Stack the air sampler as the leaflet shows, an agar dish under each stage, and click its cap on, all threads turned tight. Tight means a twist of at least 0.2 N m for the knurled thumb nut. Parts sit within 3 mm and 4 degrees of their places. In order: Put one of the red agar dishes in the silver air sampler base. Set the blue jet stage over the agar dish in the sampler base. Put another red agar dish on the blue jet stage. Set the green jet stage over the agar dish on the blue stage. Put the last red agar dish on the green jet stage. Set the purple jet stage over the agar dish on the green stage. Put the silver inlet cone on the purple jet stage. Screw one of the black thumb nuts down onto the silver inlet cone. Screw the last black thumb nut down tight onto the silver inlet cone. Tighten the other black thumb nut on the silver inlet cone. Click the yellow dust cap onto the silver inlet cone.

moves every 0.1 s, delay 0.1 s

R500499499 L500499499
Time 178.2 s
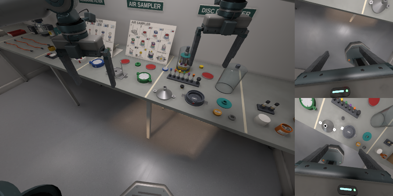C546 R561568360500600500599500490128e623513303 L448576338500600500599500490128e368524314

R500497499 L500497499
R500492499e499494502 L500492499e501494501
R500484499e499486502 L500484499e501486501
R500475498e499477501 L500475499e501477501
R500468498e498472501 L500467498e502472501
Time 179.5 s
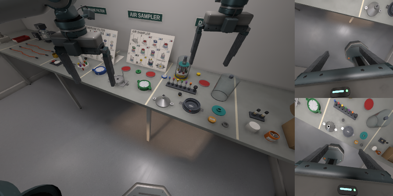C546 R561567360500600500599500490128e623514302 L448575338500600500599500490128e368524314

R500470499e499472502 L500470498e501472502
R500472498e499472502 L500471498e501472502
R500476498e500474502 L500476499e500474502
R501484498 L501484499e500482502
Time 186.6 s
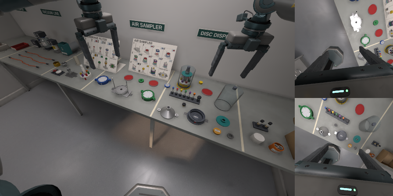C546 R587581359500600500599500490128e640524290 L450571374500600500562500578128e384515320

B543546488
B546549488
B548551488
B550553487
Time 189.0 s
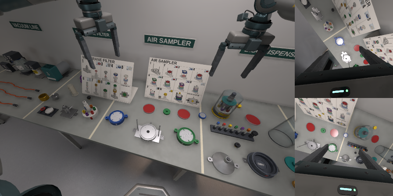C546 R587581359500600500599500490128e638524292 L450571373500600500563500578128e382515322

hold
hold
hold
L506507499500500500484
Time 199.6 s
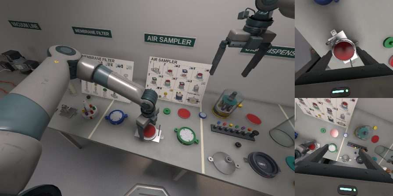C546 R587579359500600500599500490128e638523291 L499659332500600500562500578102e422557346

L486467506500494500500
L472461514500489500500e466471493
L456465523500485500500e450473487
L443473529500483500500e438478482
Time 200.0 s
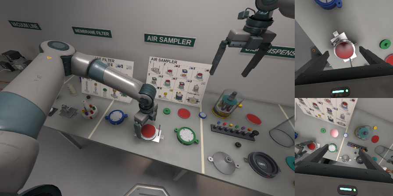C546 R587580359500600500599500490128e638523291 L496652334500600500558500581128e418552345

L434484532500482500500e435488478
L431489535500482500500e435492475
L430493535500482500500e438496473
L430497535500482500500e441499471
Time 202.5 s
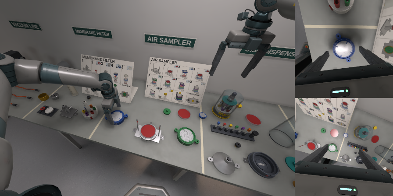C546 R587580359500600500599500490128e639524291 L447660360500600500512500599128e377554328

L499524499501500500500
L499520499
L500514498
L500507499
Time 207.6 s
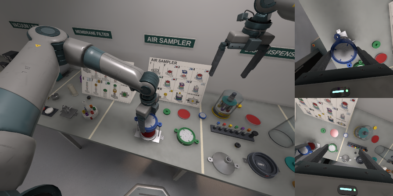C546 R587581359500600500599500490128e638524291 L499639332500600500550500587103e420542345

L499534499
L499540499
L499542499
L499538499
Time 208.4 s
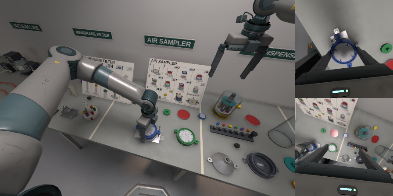C546 R587582359500600500599500490128e639525291 L499661332500600500550500587103e423558346

L499504499
hold
hold
L499500499500500500517
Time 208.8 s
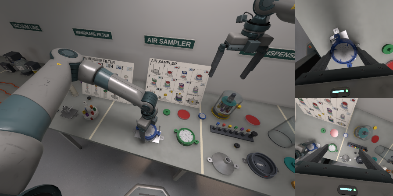C546 R587582359500600500599500490128e639525291 L499663332500600500550500587103e423560346

hold
hold
hold
R498500499500500500484 L499498499
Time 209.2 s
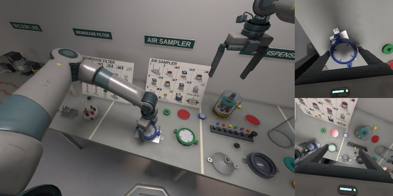C546 R587582359500600500599500490128e639525291 L499663332500600500550500587120e423560346

R495509500500498500500 L499490499
R490520502500496500500 L497479499
R485536505500493500500 L488467500
R480548507500490500500 L476460501
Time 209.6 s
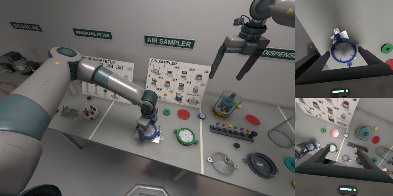C546 R586586359500600500600500492112e638526292 L499660332500600500550500587120e422559346

R475559508500488500500e489526522 L459460502e456469490
R472565509500487500500e487528524 L447464504e443470484
R471569509501486500500 L436471504e435473479
R471570510501486500500 L431477505e429480473
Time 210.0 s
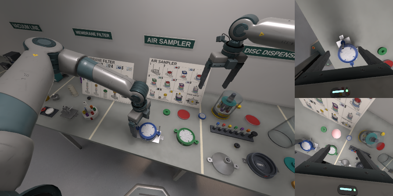C546 R579604362500600499600500504112e636533298 L487648333500600501550499587120e411550343

R471571510501485500500 L429481505e427484468
R471571510501486500500 L428483505
R472571509501486500500 L428483505
R472571509501486500500 L428484505
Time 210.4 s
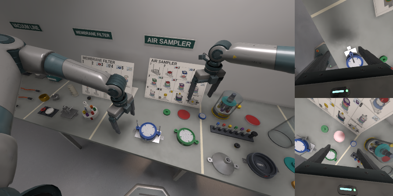C546 R571626366500600499598500519112e631543305 L466642335501600501550499587120e389544334

R476571508501486500500 L428484504e436493451
R479569507500486500500 L428484504e440494448
R484562505500488500500 L429484504e444496446
R489553503501490500500 L429484505e448500444
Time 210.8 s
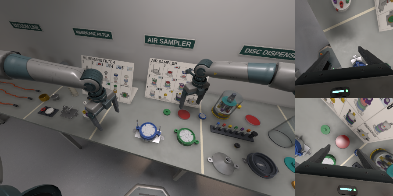C546 R564647368501600499594500534112e624555312 L444637337501600500550499587120e368541319

R494542501501493501500 L431485504e454503445
R497532500 L435486504
R499519500 L443487503
L451488503
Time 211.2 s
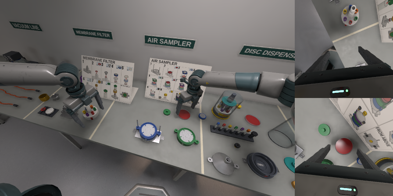C546 R561661369500600499591500541112e620563315 L423633339501600500550499587120e352542301

L462491502
L472493502
L483495500
L491497500
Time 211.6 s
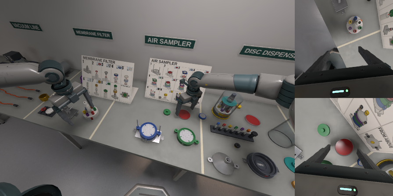C546 R561662369500600500591500541112e620565315 L411630340500600500550500587120e345544290

hold
hold
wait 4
R502499499 L503498499
hold
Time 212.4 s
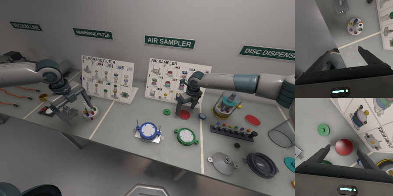C546 R561662369500600500591500541112e620565315 L409630340500600500550500587120e344545288

hold
hold
hold
R501507498
R501515497
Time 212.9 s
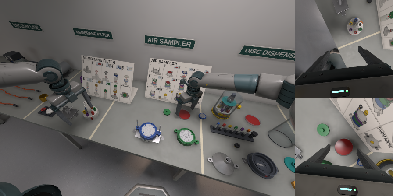C546 R562662369500600500591500541112e620565315 L410630340500600500550500587120e344544289

R501521496
R501521497
R501515498
hold
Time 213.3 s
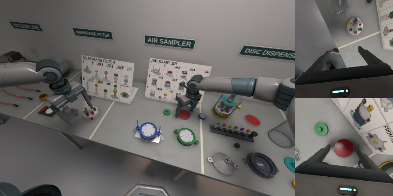C546 R562668369500600500591500541112e620568315 L410630340500600500550500587120e344544289

hold
hold
hold
R500499499500500500472
hold
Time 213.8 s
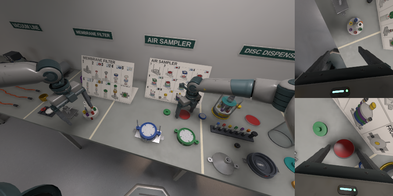C546 R562670369500600500591500541112e619569315 L410630340500600500550500587120e344544289

hold
R501499499
R501497499
R501488499
R498476498500499500500e500486502
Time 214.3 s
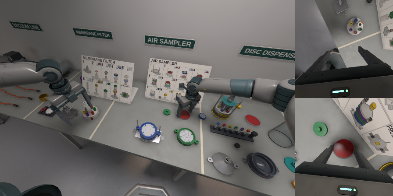C546 R562670369500600500591500541087e619569315 L410630340500600500550500587120e344544289

R490462493e500477503
R479453486500498500500
R465449478500497500500
R454451472
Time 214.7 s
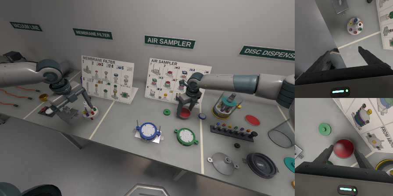C546 R559661367500600500591500542087e620564315 L410630340500600500550500587120e344545289

R446456467500497500500
R442460464499497500500
R440463463499496500500 L501499499
R438465462e464480520
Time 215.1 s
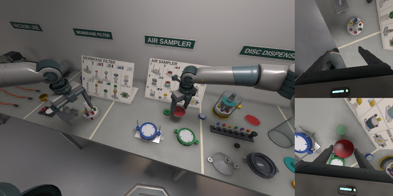C546 R544647359500600500590499544087e616556318 L410630340500600500550500587120e344545289

R438465462500496500500e462480520
R438466462e457478520
R438466461500497500500
R438470461499497500500
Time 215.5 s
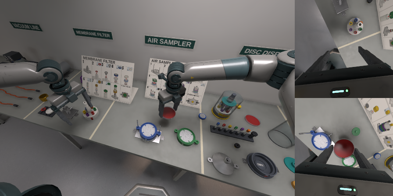C546 R525637348501600500588499548087e605550324 L410630340500600500550500587120e344545289

R439482462499496501500
R443500464
R458525474500497501500
R475546484
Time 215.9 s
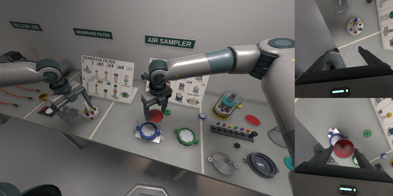C546 R506630337501600500586500551087e589545330 L410630340500600500550500587120e345544289

R490556492
R498554497e492536502
R501544498e493527501
R501533498e495519501 Le501497502
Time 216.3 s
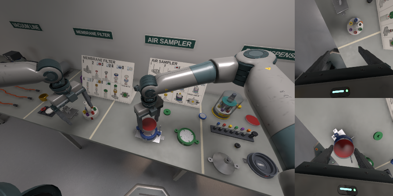C546 R500644333500600499585500552087e582556332 L410630340500600500550500587120e345544289

R500520498e496514500
hold
hold
hold
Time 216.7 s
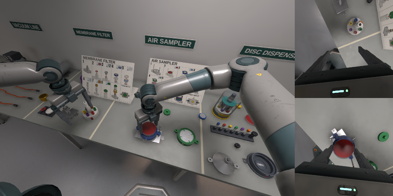C546 R500653332500600500585500552087e581561332 L410630340500600500550500587120e345544289

hold
hold
R501500499
R501502498
R501504498
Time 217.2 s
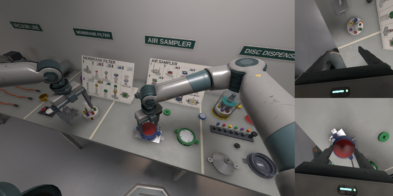C546 R500654333500600500585500552087e581561332 L410630340500600500550500587120e345544289

R501504498
R501504498
R501504499
R501503499
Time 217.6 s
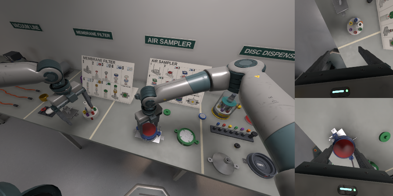C546 R500655332500600500585500552087e581562332 L410630340500600500550500587120e345544289

hold
hold
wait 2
R501500499500500500515
hold
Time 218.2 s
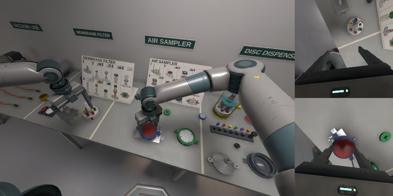C546 R500656332500600500585500552087e581563332 L410630340500600500550500587120e345544289

hold
hold
R501494499
R501483499
R505469498500499500500
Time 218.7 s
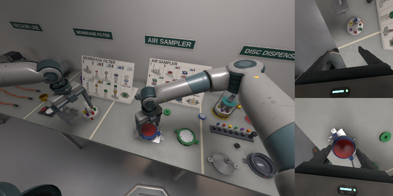C546 R500656332500600500585500552102e581563332 L410630340500600500550500587120e345544289

R513455498500498500500
R526450496500497500526
R543453495500496500500
R559463493500496500500
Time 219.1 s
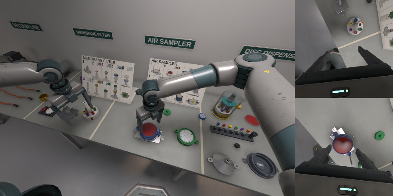C546 R503645332500600500585500553113e585555331 L410630340500600500550500587120e345544289

R569475493500495500500e565479474
R575485492500495500500
R577492492499495500500
R577500491499495499500
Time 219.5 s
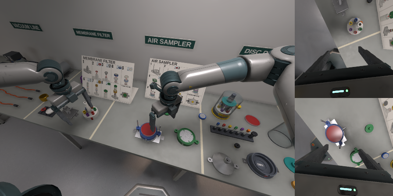C546 R522636331500600500582500558128e604548324 L410630340500600500550500587120e345544289

R575510491499495499500
R568524492500495499500
R556539494500496500500e543522466
R541548495500496500500e528526477
